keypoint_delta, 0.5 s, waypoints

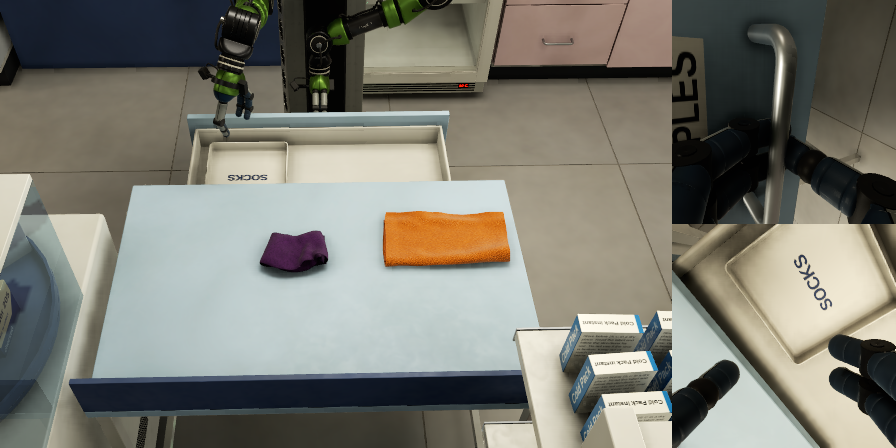R -239 1179 1339, 0 100 0, 46 0 89, 56, tips 0 -37 146, 12 36 147, -12 36 147. L -41 1407 1584, 2 54 -84, -2 84 54, 0, tips 0 2 141, 12 -4 144, -12 -4 145. Base. Camera 1433, 0 76 65, 100 0 0

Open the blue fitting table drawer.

R500500500502499505498500497t500500500i500500500m500500500 L500499504500501500500501500t500483489i500516491m500516492 B500500500
